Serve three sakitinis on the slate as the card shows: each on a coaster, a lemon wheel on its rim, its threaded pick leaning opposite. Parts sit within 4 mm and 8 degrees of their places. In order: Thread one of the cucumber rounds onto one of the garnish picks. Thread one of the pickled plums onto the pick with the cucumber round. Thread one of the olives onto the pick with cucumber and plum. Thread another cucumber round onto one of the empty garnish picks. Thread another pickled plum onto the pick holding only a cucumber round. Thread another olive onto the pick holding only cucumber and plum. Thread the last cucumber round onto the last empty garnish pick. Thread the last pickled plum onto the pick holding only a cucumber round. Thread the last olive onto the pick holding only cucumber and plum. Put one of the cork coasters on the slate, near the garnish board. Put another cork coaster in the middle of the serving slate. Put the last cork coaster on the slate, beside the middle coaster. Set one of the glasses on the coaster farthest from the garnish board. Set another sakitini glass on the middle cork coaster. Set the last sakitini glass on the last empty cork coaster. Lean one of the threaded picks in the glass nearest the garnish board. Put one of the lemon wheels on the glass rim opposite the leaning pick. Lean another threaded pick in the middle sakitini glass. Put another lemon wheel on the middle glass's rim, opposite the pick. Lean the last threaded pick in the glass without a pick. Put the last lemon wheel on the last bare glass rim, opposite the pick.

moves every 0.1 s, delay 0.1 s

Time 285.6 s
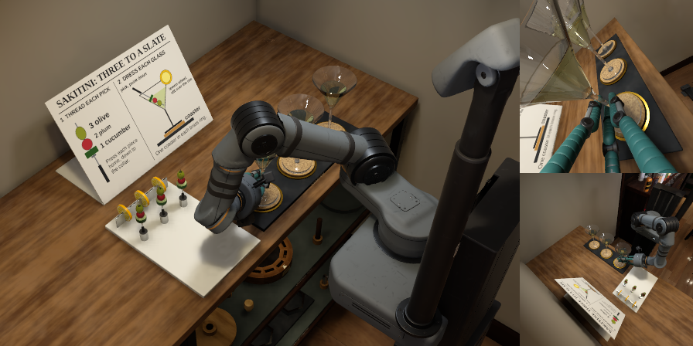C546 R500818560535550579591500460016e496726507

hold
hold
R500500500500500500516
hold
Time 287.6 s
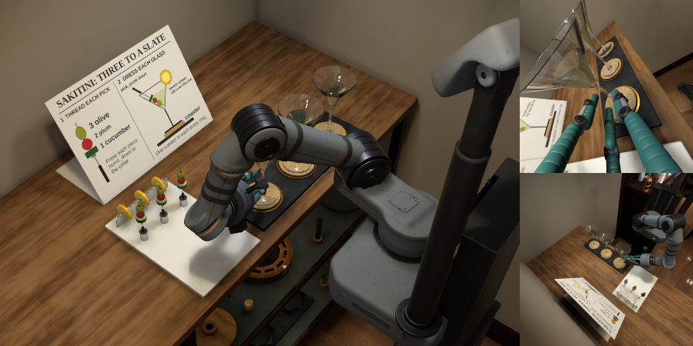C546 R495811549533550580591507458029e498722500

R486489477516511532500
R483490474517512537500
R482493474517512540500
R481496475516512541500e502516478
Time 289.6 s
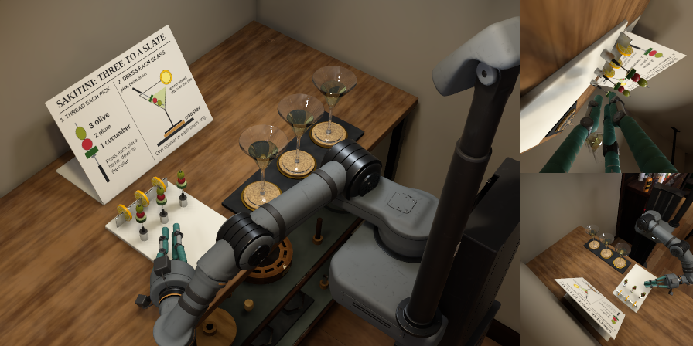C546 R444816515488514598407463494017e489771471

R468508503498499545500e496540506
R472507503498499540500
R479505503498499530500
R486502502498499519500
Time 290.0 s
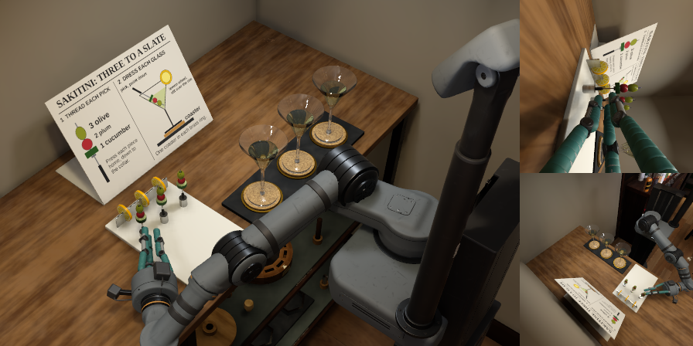C546 R431819516482507598446416496017e487786472

R493501501499498509500
R497501500500499503500
hold
hold
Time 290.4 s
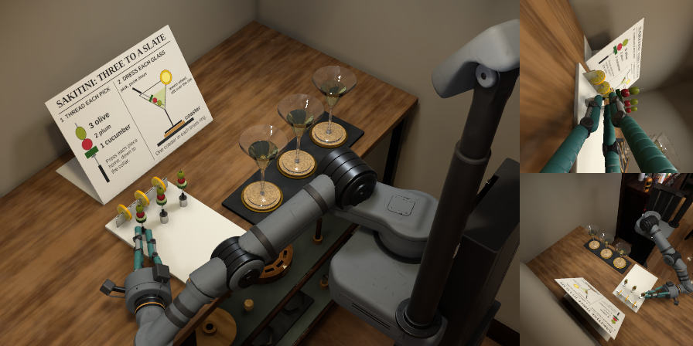C546 R429820517481505598458409497017e486788472

hold
hold
hold
hold
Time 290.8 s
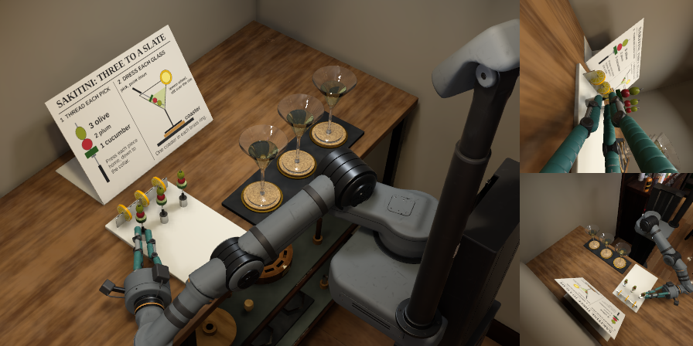C546 R429820517481505598457410497017e486788472

R500500503
R499500506
R498500510
R498501512499499500500
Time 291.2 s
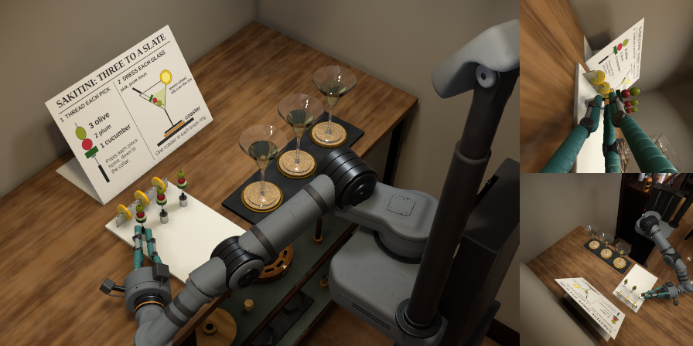C546 R428820518481505598457410497017e486788474

R498501513
R498501512
R498501508
hold
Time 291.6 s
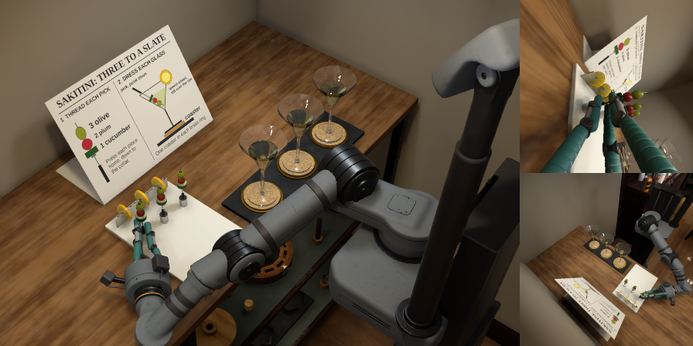C546 R428820524480506598457410497017e487788478

hold
hold
R501500500500500500492
hold
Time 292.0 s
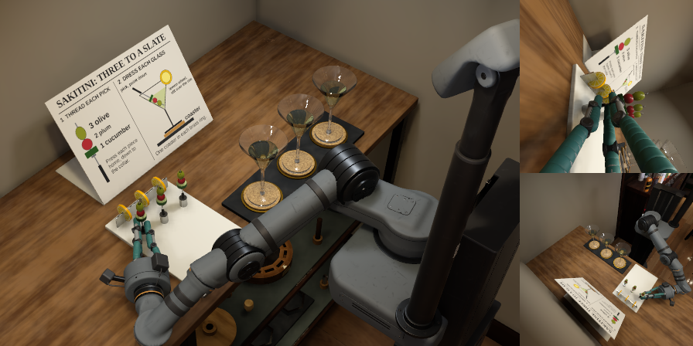C546 R427820524480506598457410497017e487788478

hold
hold
R499494500
R499483500
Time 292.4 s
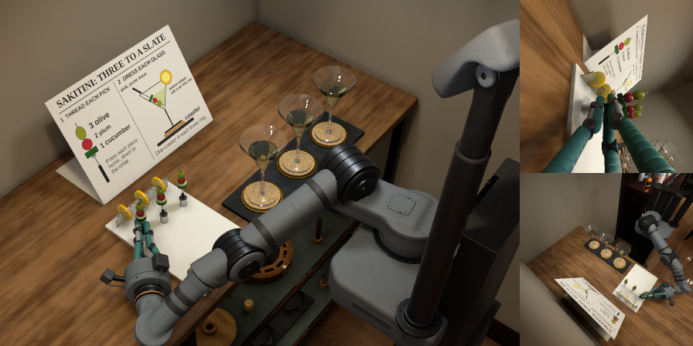C546 R428820524480506598457410497010e487787478

R502473500499501498500
R506467502498501493500
R514467507493503484500
R524472513486505472500
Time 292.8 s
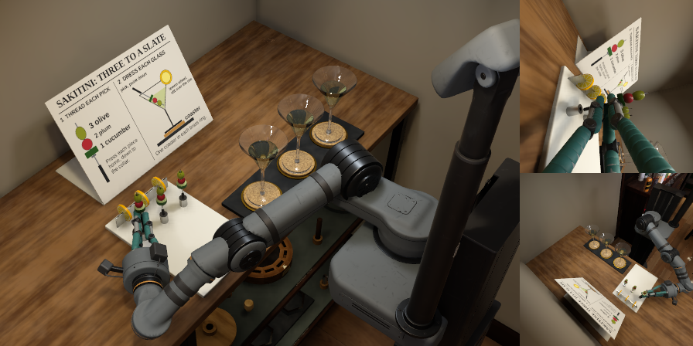C546 R429808524481511598450413500010e489773481

R533475516478508467500
R539476517471510469500
R542475517466512475500
R543474518463516482500
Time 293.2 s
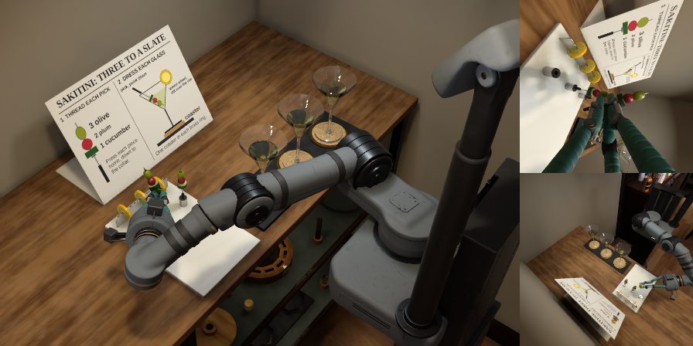C546 R444797531504548588420449532010e492746494

R544473518462520489500
R543472516463524496500
R541473514464528501500
R538473513466530504500
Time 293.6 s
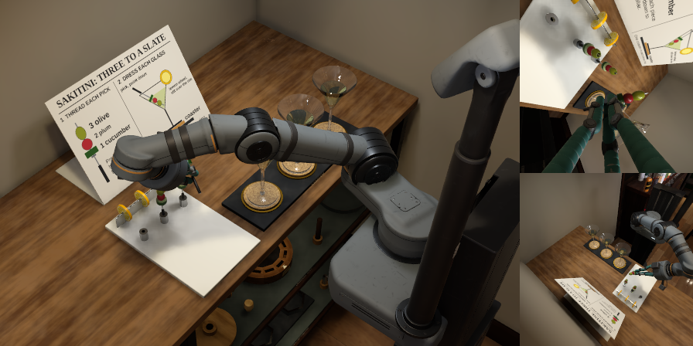C546 R462785538531584544432487572010e498725519

R535474513467531507500e535473564
R532476512468531510500e546479563
R530476511469531513500
R527477510470531515500
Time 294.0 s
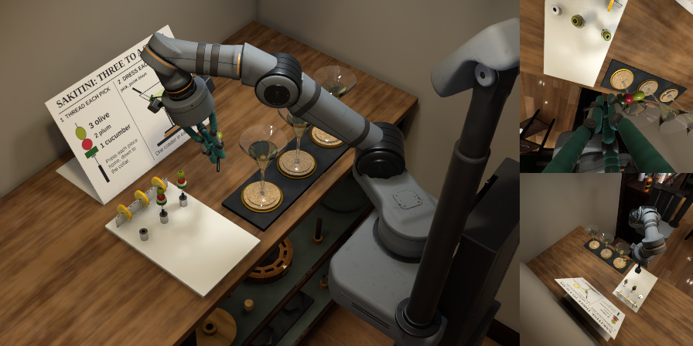C546 R476774543526595486468522592010e517717545

R525478509470529517500e575496544
R522478509471528519500e581487531
R519480509472527521500e584486518
R518486510473527524500e581491509
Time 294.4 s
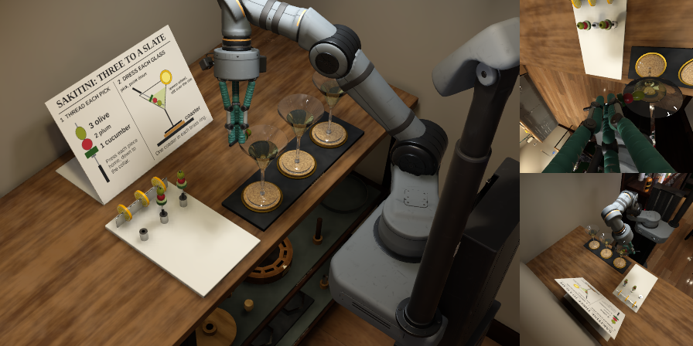C546 R487765547487582444495556583010e550713559

R516497512477524523500
R513513513484517517500
R507524510492510510500
R503527506497505504500e506504504
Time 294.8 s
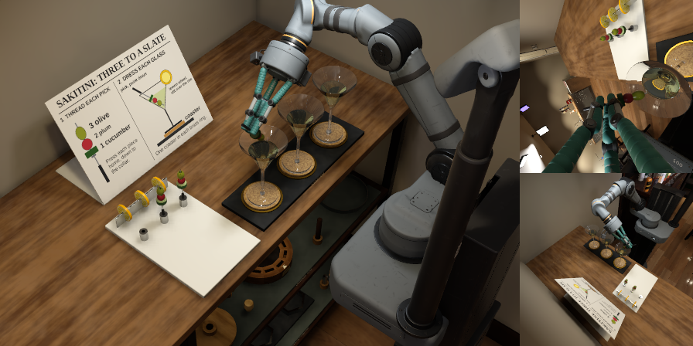C546 R494767552449554433497576564010e571715560

R502520503e499500505
R502511502500500500500e497497504
hold
R500501501
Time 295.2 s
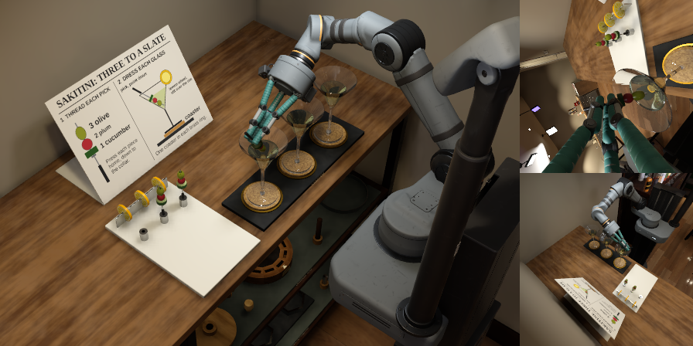C546 R495774553446552433496577563010e570714561

hold
hold
hold
hold
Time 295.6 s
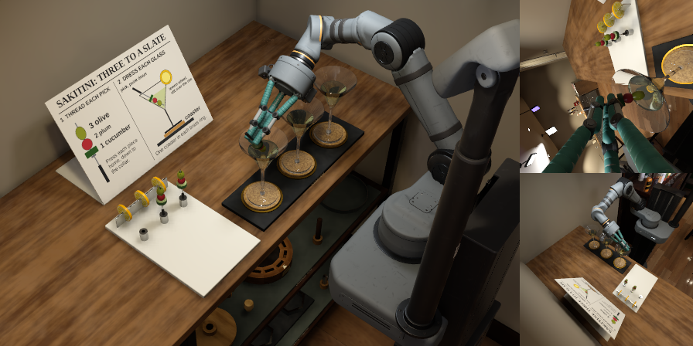C546 R495774553447552433496577563010e570714561

R500507501
R502514501499500501500
R502516502
R501514502499500501500
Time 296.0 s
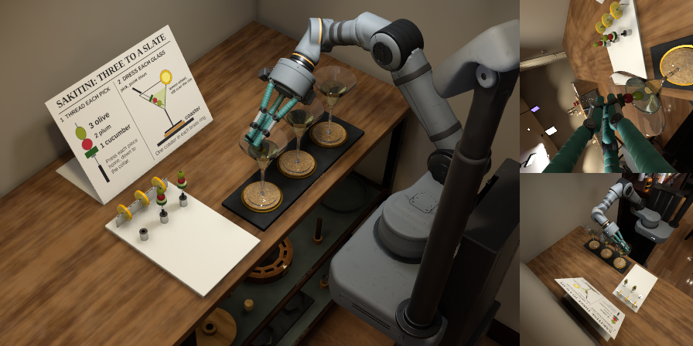C546 R495778554446551433496578563010e570716563

R501512501
R500509500
R500505499
hold
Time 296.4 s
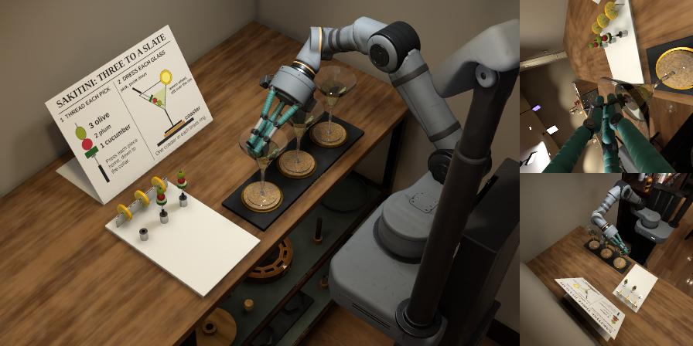C546 R495782554446550432495578562010e569718564

R500500500
hold
R500500501500500500509
hold
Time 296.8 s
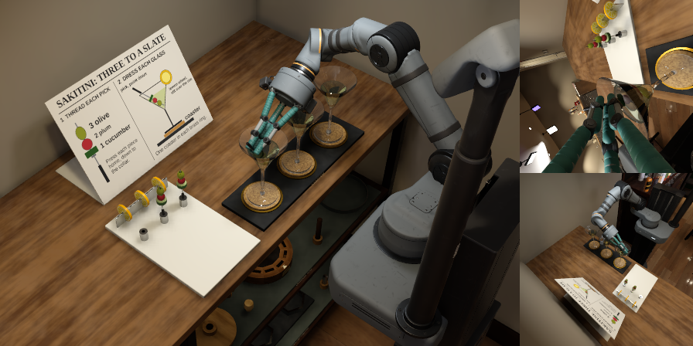C546 R495783554446550432495578562010e569718564

R500500500
hold
hold
hold
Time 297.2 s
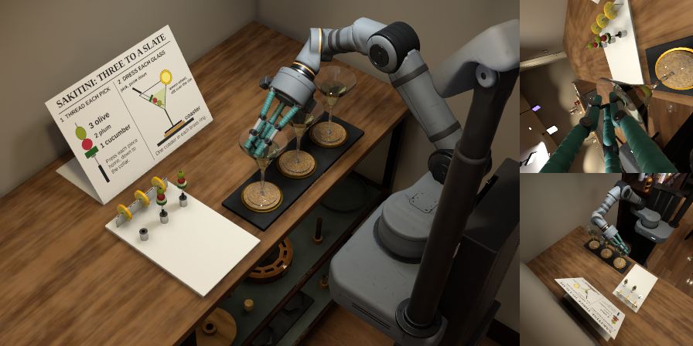C546 R495783554446550432495578562019e569718564

hold
R503497504
R507493509
R512488515501500500500
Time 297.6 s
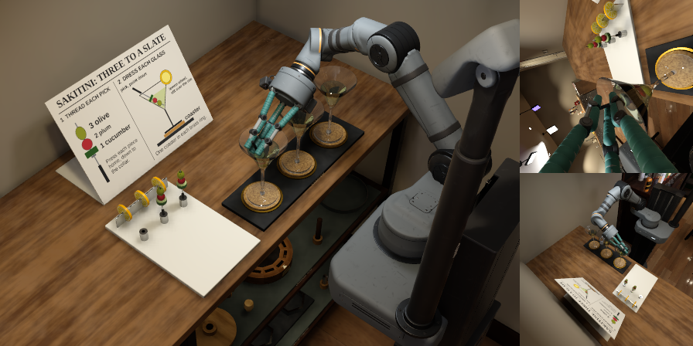C546 R496782555446550433495578562019e570718565

R513485517505498500500
R507482512518490499500
R497482505530483498500
R484488498537479499500
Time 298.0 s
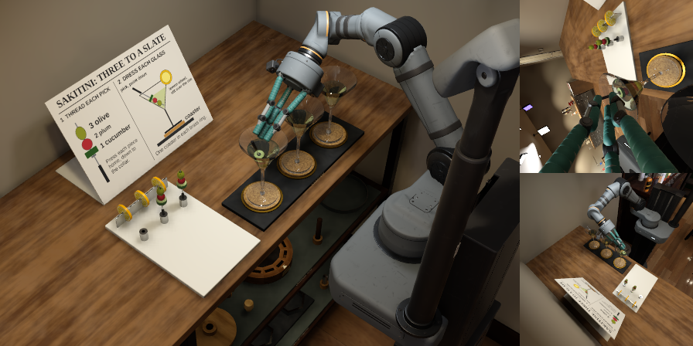C546 R500775561452562438489566575019e570711562

R474495493538477500500
R467499491537474502500
R463500491536472504500
R459500489534471505500
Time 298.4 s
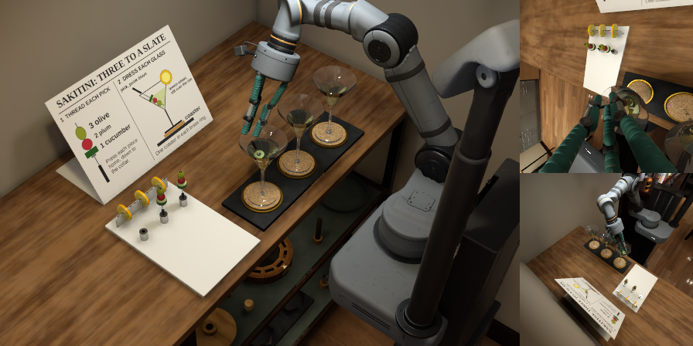C546 R489773558469589467459519589019e560705550

R456500487532469505500e472502475
R452500485530467505500e466507478
R448501484527467503500
R447503483522470500500
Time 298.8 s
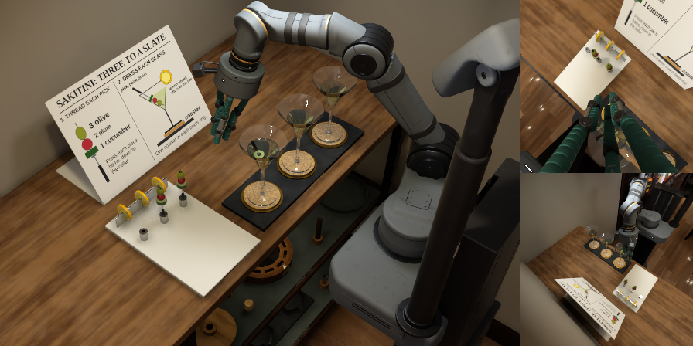C546 R469772553471596496422479559019e545707540

R447506484519474497500
R449512484515479495500
R451518483512485494500
R455527485508491494500
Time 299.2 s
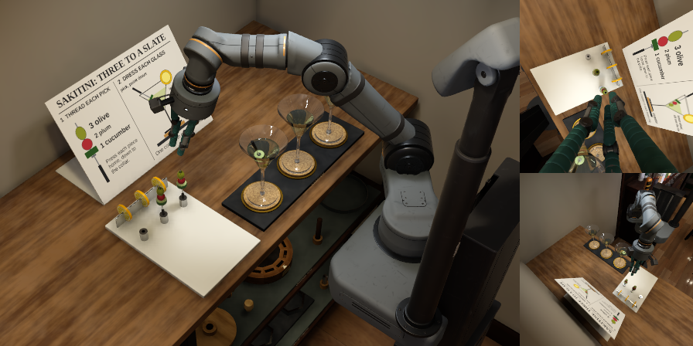C546 R447776546476596511406474522019e520714534

R459535486505495496500
R464541488503498499500
R469543489
R470544490500500501500
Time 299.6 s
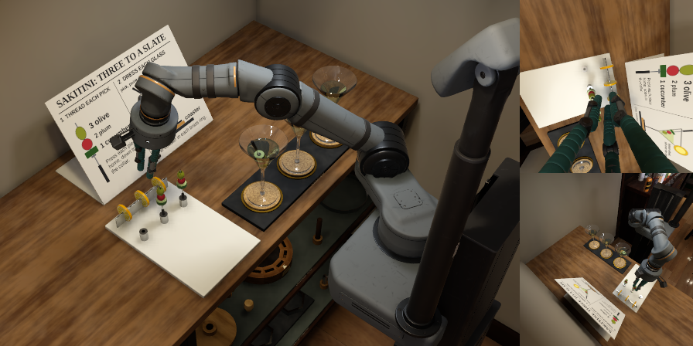C546 R430791540481597516403478513019e502726528

R471543491
R476536492500500501500
R484525494
R492513497
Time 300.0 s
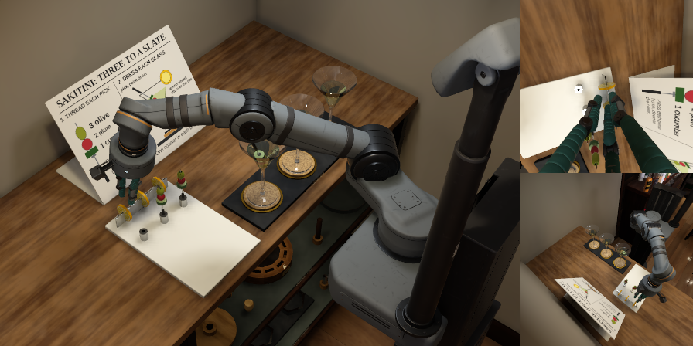C546 R419808536481597516403479513019e491736525

R496506500
hold
hold
hold
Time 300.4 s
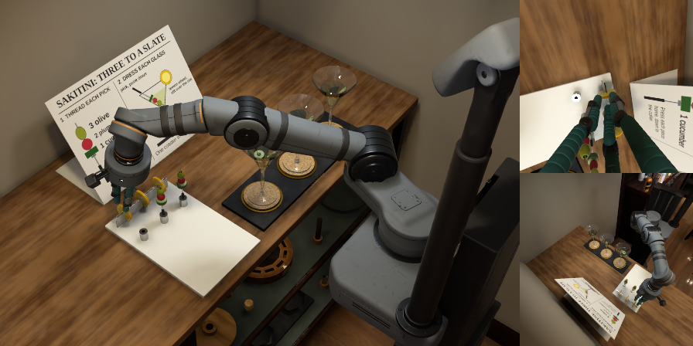C546 R417810536480597516403478513019e491737525

hold
hold
R498511501500500500510e498511501
R496522503
R495524504
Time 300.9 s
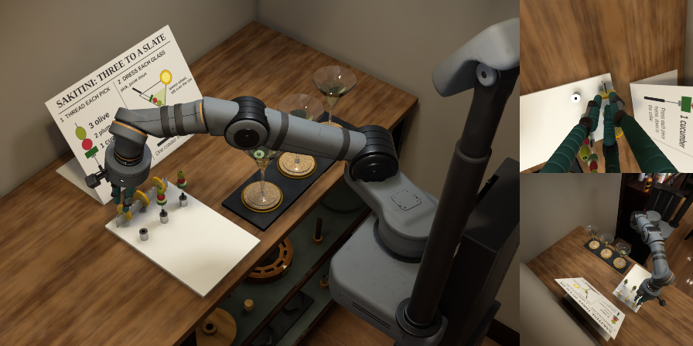C546 R417813536480597516403478513021e490741525

R496518504
R498510501
hold
hold
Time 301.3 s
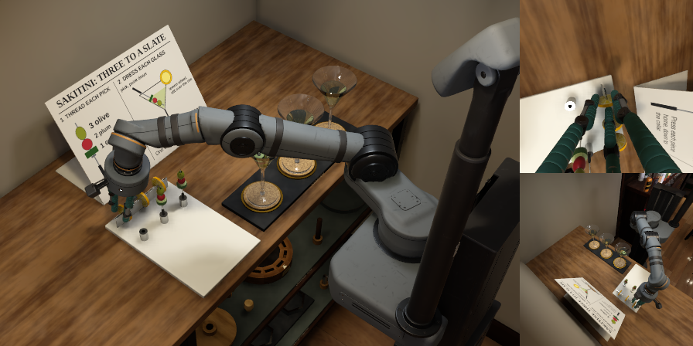C546 R415820537480597516403478513029e489745526

hold
R500500500500500500481
hold
hold
hold
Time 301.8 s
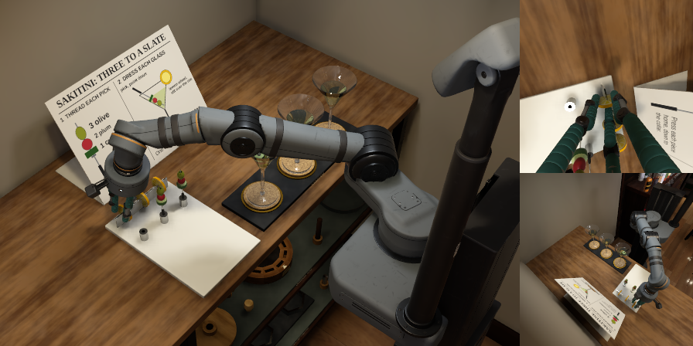C546 R415820537480597516403478513020e489744526

hold
hold
R500498500
R500488500500500500497
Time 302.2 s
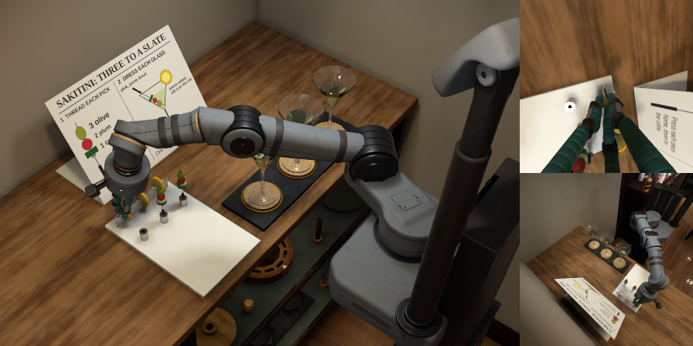C546 R415820537480597516403478513012e489744526

R501476501500500500497
R503467502499502500497
R508462503498505501497
R518459507495510502500
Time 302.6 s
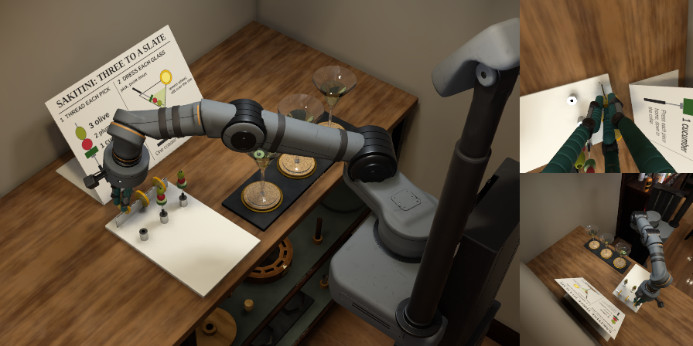C546 R416808537480597516404477516012e491736526

R528457511492516502500
R534456513490519502500
R535457513490520501500
R535458513490521500500
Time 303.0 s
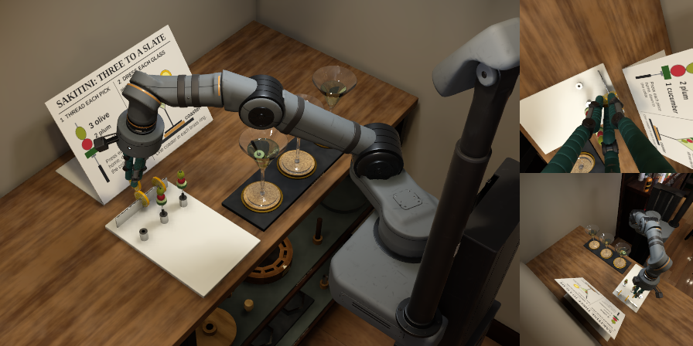C546 R428790542478597509411477540012e504723533

R536460514490521500500e529478516
R541465516489521500500
R546471518488522499500
R550480519488522499500
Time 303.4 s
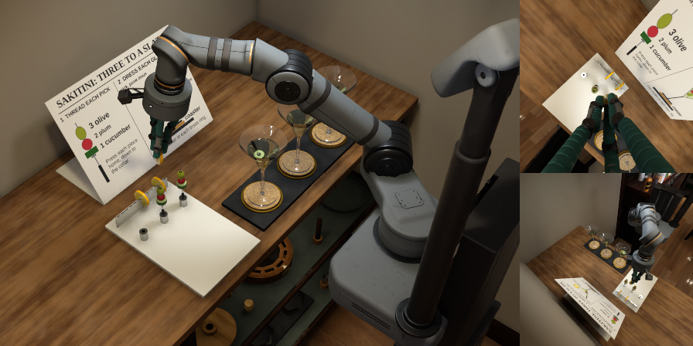C546 R445773549478598501429484568012e519714540

R551488519489522498500
R553494520489521497500
R553498521489520497500
R554500522490520497500
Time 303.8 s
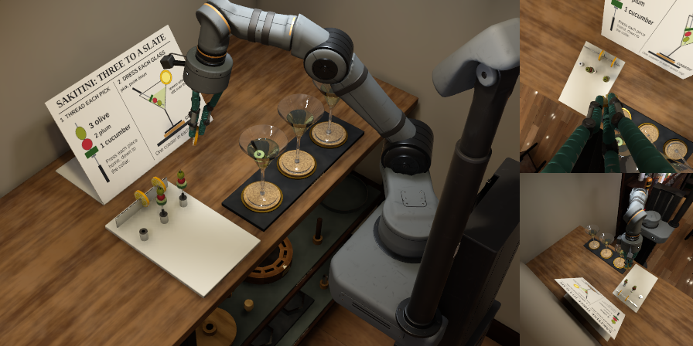C546 R467768557479597492454498589012e540708547

R554500521490520496500e543495510
R554500520489520496500
R553501521489520496500
R552501522490520495500
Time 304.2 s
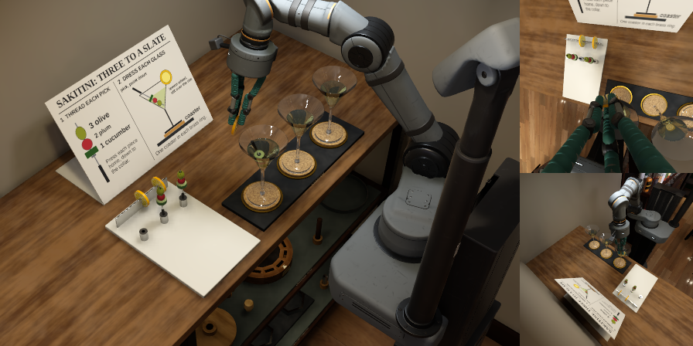C546 R490768566479596483483513598012e559705551

R550500520490518495500
R541500516492514496500
R529500511494511496500
R515500507497506497500
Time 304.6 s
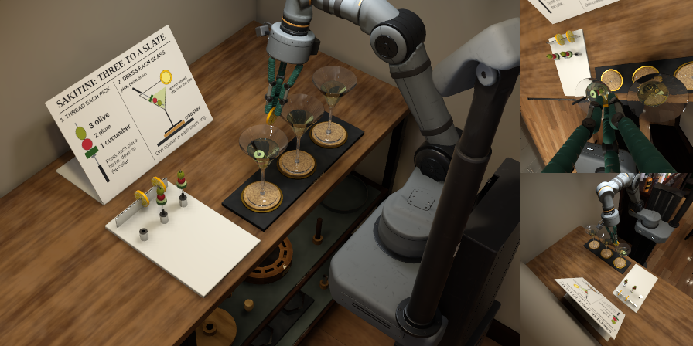C546 R510768574479595476508526596012e570703553

R506501503499502498500
R502501501
hold
hold
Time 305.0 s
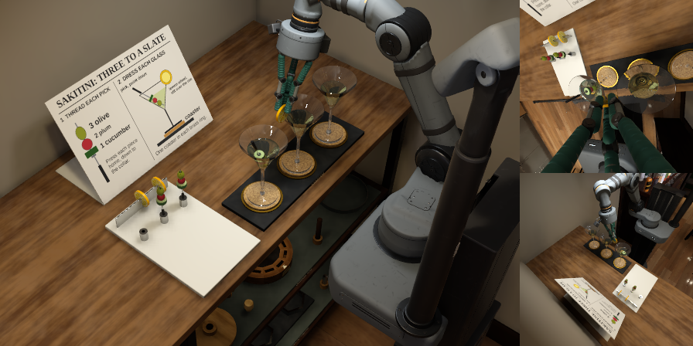C546 R513768576480595475512528595012e570703554

hold
hold
R498506498499500500500
R497512497497500500500
R495514495
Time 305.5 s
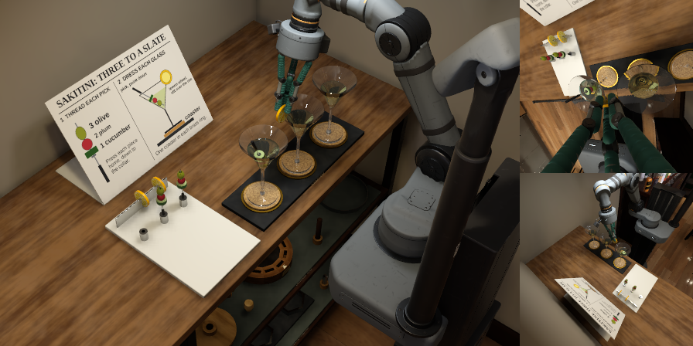C546 R512770575480594474512529595012e569704555

R495513495
R495511494
R497509494
R497508495
